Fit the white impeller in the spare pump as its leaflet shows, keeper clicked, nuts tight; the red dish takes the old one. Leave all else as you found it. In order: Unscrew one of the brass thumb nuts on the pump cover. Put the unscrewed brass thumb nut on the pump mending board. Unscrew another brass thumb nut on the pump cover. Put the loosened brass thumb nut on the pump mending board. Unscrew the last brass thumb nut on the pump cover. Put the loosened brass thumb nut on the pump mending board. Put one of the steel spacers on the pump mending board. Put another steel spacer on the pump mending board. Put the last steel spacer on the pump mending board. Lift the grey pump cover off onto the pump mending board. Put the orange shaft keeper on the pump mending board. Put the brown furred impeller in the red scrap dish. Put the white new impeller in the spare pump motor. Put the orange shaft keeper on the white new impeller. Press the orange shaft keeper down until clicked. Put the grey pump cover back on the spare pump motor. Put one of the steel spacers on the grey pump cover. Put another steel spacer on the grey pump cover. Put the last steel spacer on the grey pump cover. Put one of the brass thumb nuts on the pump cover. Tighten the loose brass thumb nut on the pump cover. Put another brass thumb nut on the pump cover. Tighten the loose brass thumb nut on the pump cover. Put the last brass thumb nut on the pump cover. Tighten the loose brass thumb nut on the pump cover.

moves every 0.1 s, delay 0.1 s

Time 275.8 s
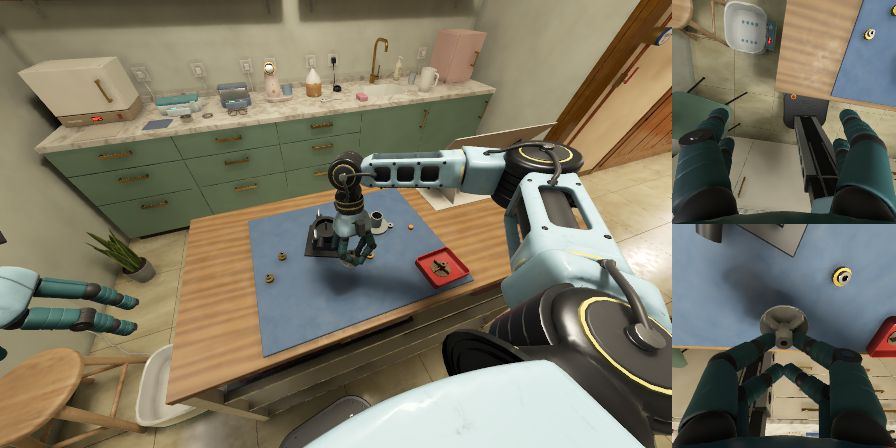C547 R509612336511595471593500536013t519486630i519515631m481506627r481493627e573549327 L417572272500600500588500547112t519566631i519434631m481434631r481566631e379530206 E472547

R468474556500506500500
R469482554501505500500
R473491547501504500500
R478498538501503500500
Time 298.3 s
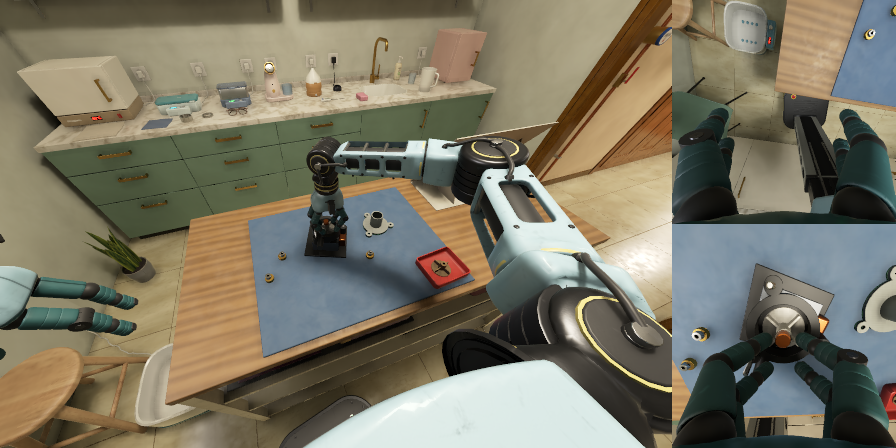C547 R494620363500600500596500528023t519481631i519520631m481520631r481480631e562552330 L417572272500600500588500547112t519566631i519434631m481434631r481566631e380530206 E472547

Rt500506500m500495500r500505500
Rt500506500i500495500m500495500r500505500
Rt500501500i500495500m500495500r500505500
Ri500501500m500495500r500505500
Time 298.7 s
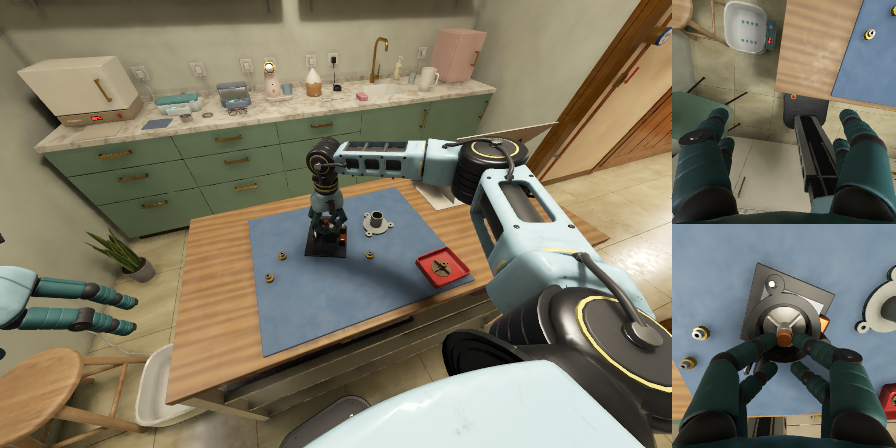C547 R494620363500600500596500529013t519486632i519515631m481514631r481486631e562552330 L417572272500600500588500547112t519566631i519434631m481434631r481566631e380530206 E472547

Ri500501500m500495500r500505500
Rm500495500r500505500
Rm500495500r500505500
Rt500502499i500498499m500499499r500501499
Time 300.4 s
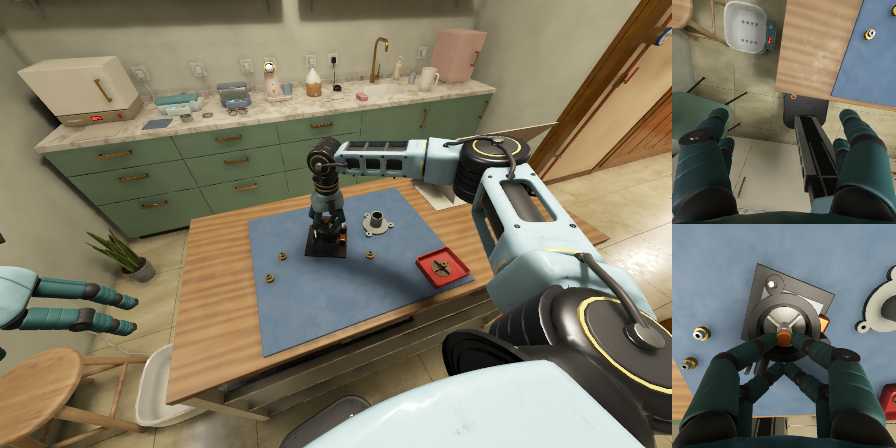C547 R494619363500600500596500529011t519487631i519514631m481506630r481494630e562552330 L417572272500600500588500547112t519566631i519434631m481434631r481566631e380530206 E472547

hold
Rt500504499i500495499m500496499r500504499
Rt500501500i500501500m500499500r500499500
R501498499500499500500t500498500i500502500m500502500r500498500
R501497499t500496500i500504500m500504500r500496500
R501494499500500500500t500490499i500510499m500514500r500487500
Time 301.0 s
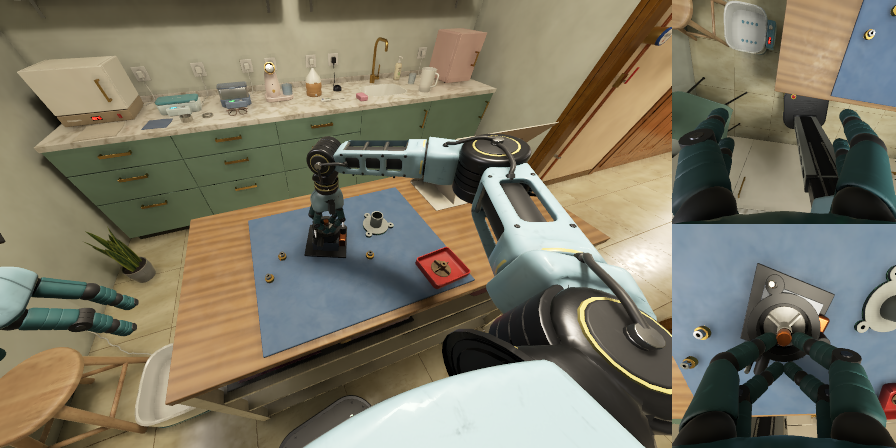C547 R494619363500600500596500529016t519484631i519516631m481508630r481492630e562551330 L417572272500600500588500547112t519566631i519434631m481434631r481566631e380530206 E472547

R501489499t500482500i500517500m500523501r500478501
R503482500500502500500t500486500i500513500r500480501
R506477502500503500500t500492500m500514500r500486500
R516480506500508500500
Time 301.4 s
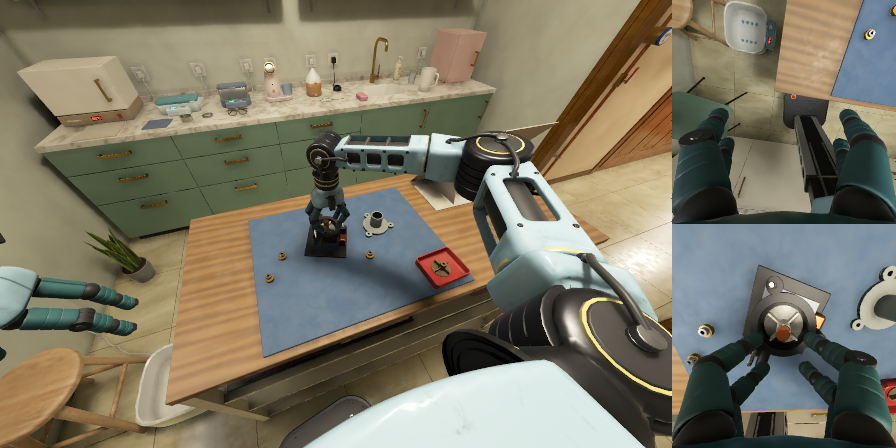C547 R494614363500600500596500528046t519469631i519530631m481528631r481472631e563550329 L417572272500600500588500547112t519566631i519434631m481434631r481566631e380530206 E472547

R527485510500513500500
R539493515500520500500
R547498519500526500500r500499500
R553504522500531500500
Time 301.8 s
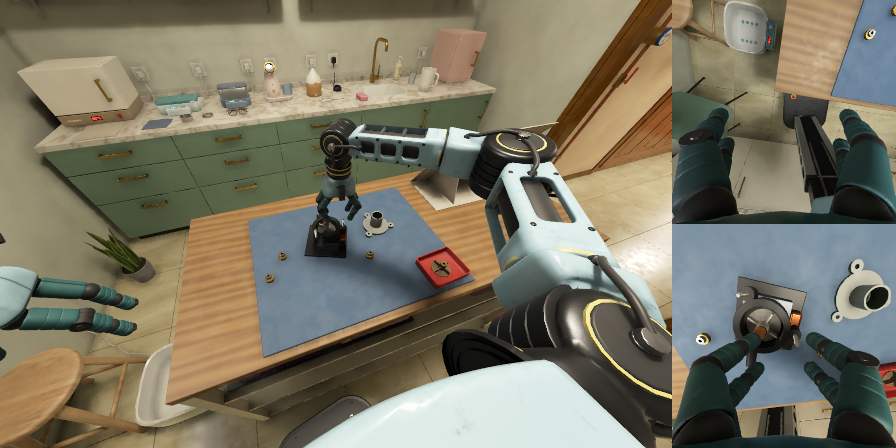C547 R505611368500600500600500508047t519468631i519531631m481531631r481469631e571549327 L417572272500600500588500547112t519566631i519434631m481434631r481566631e380530206 E472547

R555508524500532500500
R555514524500531500500
R552519523500528500500
R544523520500521499500
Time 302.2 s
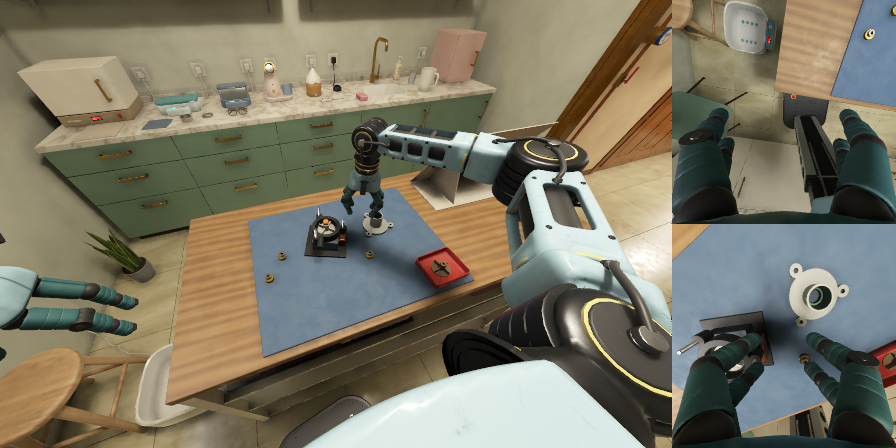C547 R523615376499600500596501472047t519468631i519531631m481531631r481469631e579551324 L417572272500600500588500547112t519566631i519434631m481434631r481566631e379530206 E472547

R535526516500514499500
R522524509
R512519504e501502500
R504512500501501500500
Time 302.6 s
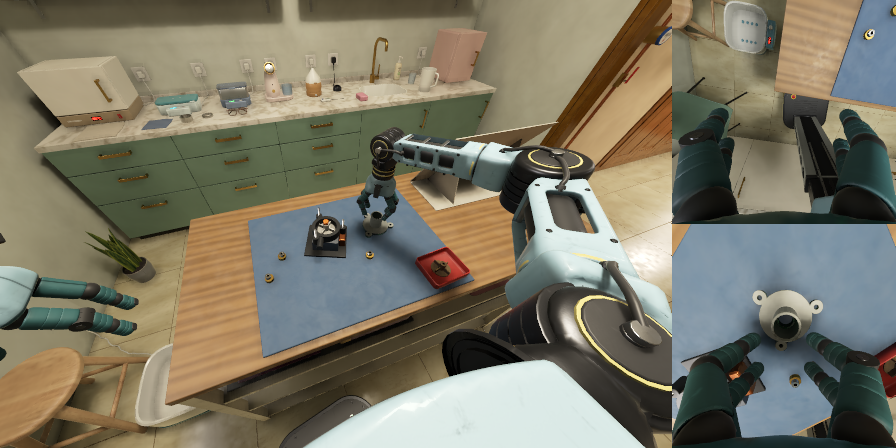C547 R532623380500600499592500461047t519468631i519531631m481531631r481469631e581554323 L417572272500600500588500547112t519566631i519434631m481434631r481566631e379530206 E472547

R501507499
R500503498
R500502498
hold
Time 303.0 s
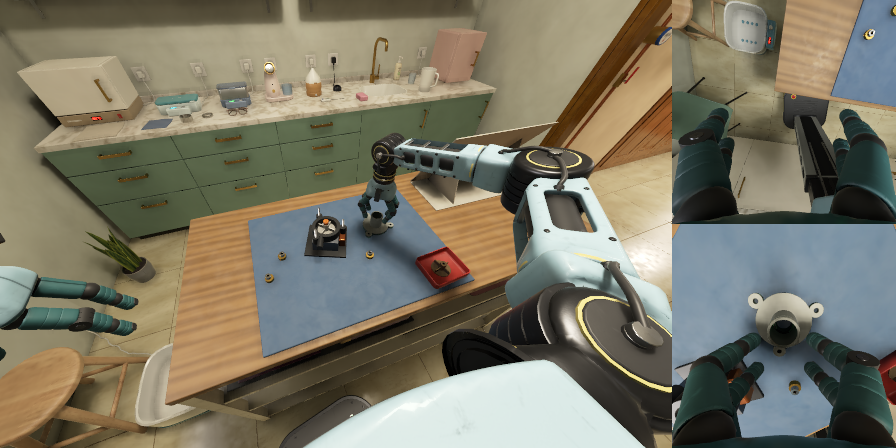C547 R532625380500600500592500460047t519468631i519531631m481531631r481469631e581553323 L417572272500600500588500547112t519566631i519434631m481434631r481566631e379530206 E472547

hold
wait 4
R499498499
hold
hold
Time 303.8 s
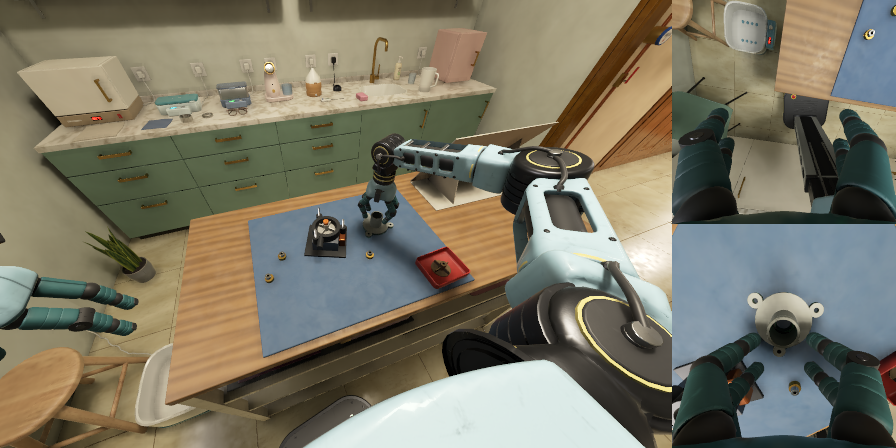C547 R532625380500600500592500460047t519468631i519531631m481531631r481469631e581553323 L417572272500600500588500547112t519566631i519434631m481434631r481566631e379530206 E472547

hold
R500505498
R500511498500499500500
R500518499
R500521500
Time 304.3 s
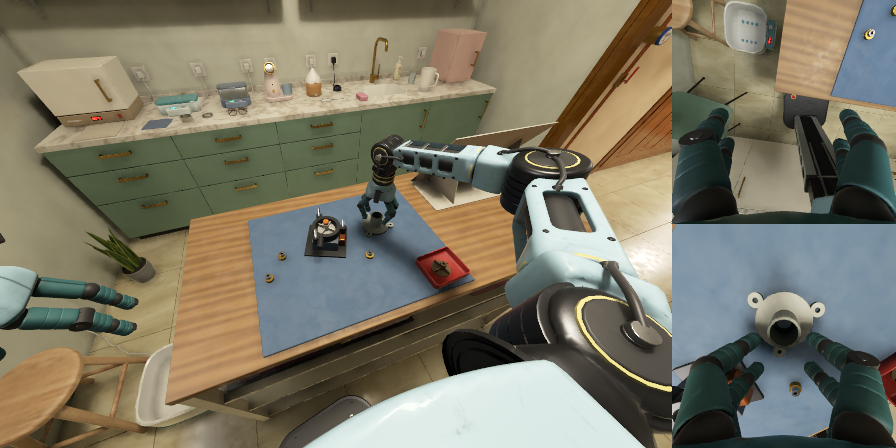C547 R532627380500600500592500461047t519468631i519531631m481531631r481469631e581554323 L417572272500600500588500547112t519566631i519434631m481434631r481566631e379530206 E472547

R500518500
R500512498
R500506498
hold
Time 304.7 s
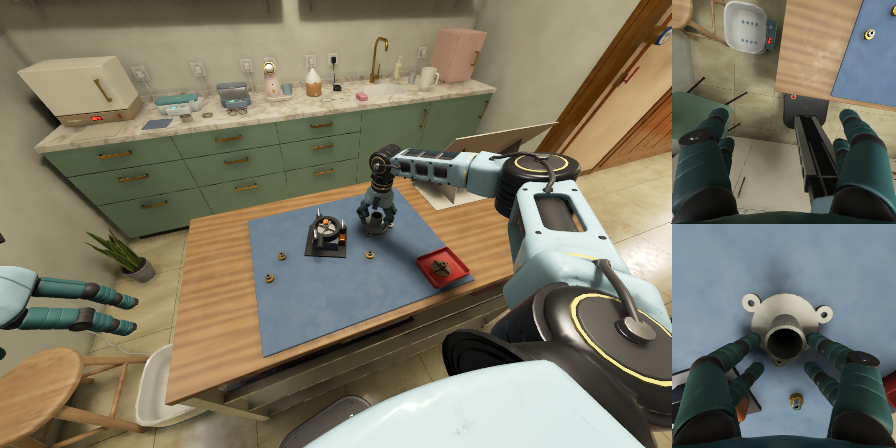C547 R532633380500600500592500461047t519468631i519531631m481531631r481469631e580556323 L417572272500600500588500547112t519566631i519434631m481434631r481566631e379530206 E472547

hold
hold
Rt500505500i500495500m500495500r500505500
R500499499500499500500
Rt500505500i500495500m500495500r500505500
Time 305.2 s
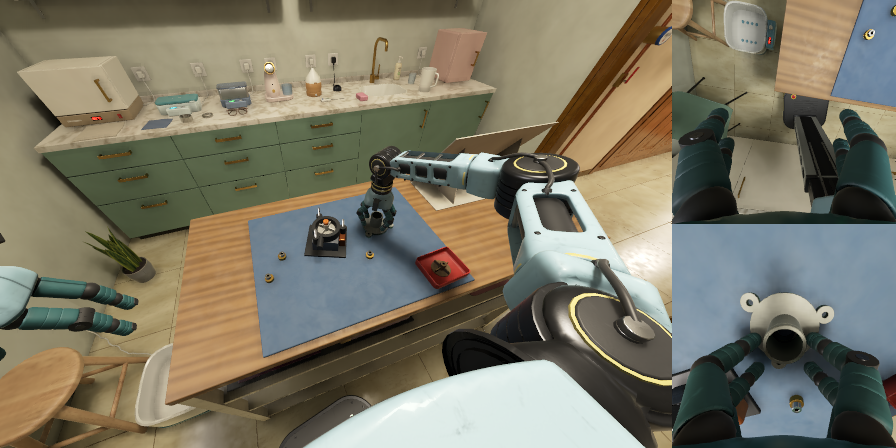C547 R532633380500600500592500461041t519472631i519528631m481529631r481471631e580556324 L417572272500600500588500547112t519566631i519434631m481434631r481566631e379530206 E472547

Rt500505500i500494500m500495500r500505500
Rt500501500i500498500m500499500r500501500
Rt500511496i500482494m500483495r500517495
Rt500522491i500466485m500469486r500531486
Rt500529487i500457477m500461478r500539478
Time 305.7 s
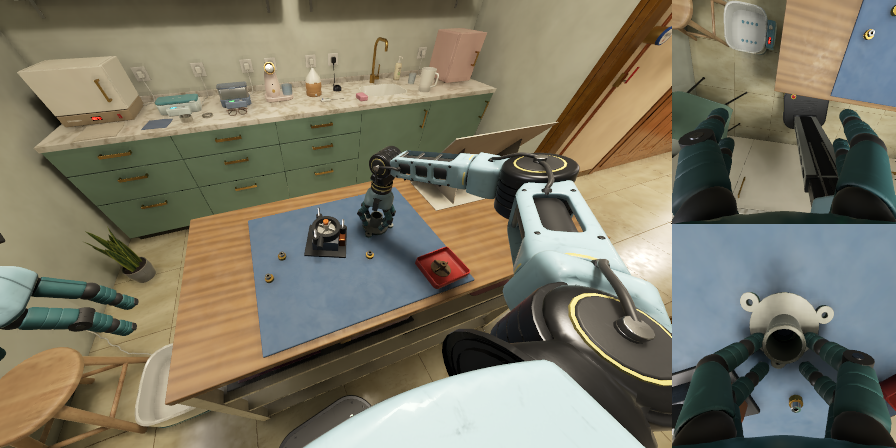C547 R532633380500600500592500462035t519475631i519526631m481519630r481481630e579556324 L417572272500600500588500547112t519566631i519434631m481434631r481566631e379530206 E472547

R500499499t500526489i500460479m500474485r500526485
R500498499t500524492i500463483m500487494r500513494
R500494499t500519494i500468487m500492497r500508497
R500488499500501500500t500517495i500472490m500496499r500504499
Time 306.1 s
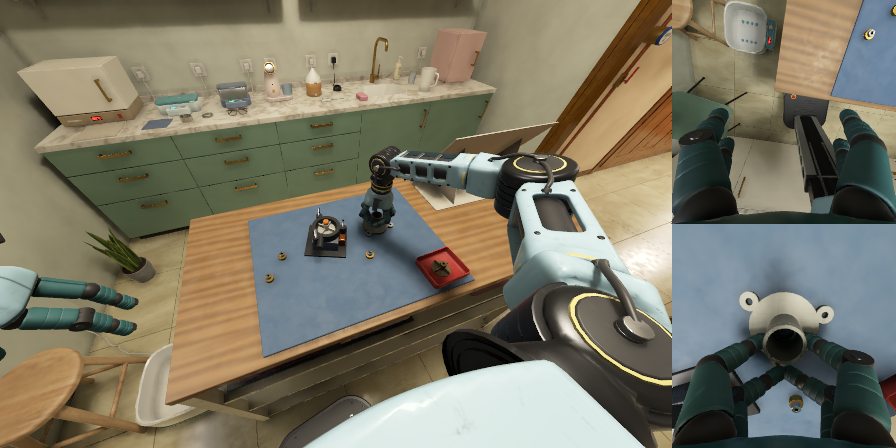C547 R532633380500600500592500462033t519476630i519525631m481505624r481495624e579556324 L417572272500600500588500547112t519566631i519434631m481434631r481566631e379530206 E472547

R498476498t500514496i500476492m500499500r500501500
R496465497t500509499i500485496m500506503r500494503
R489451494t500506500i500488498m500509504r500491504
R481442491t500507499i500488497
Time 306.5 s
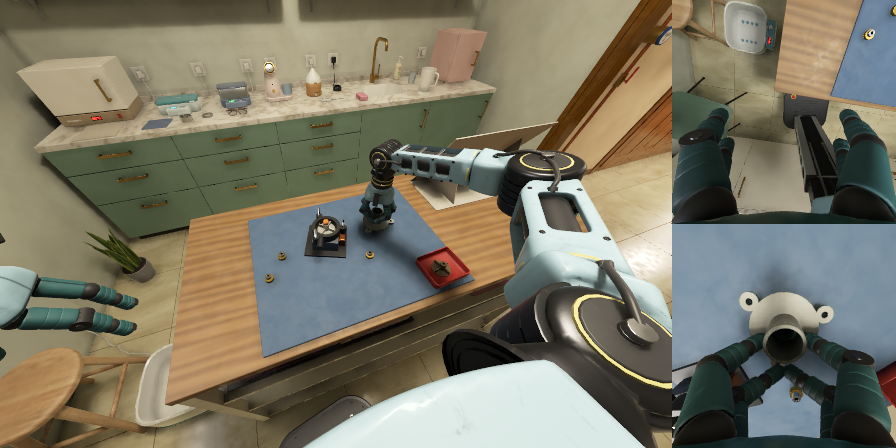C547 R531625380500600500592500461034t519475631i519526631m481508626r481492626e581553323 L417572272500600500588500547112t519566631i519434631m481434631r481566631e379530206 E472547

R469438486i500489497m500506502r500494502
R459440482t500506499i500490498m500504501r500496501
R448448477t500505499i500491498m500504501r500496501e474480510
R440457474e466481512
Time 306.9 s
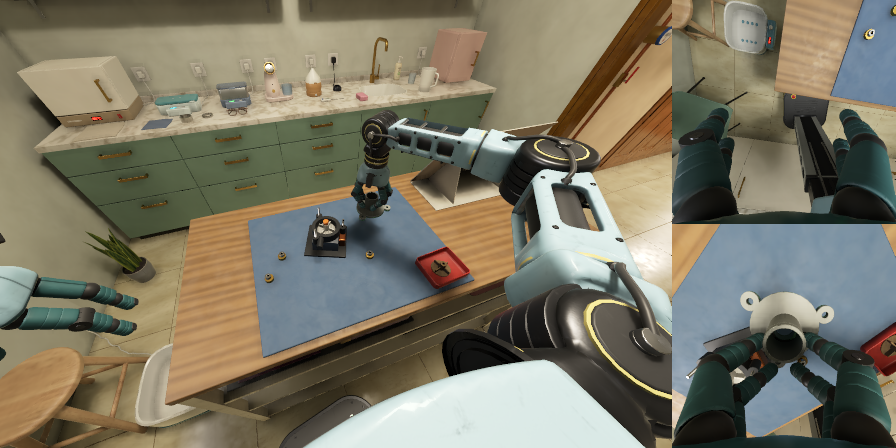C547 R521606376500600500592500461035t519475631i519526631m481515629r481484629e577547325 L417572272500600500588500547112t519566631i519434631m481434631r481566631e379530206 E472547

R437470473500501500500e462484512
R438482473t500507498i500489497m500499499r500501499
R447494477t500508498i500487497m500497499r500503499
R457503481i500486497m500496499r500504499
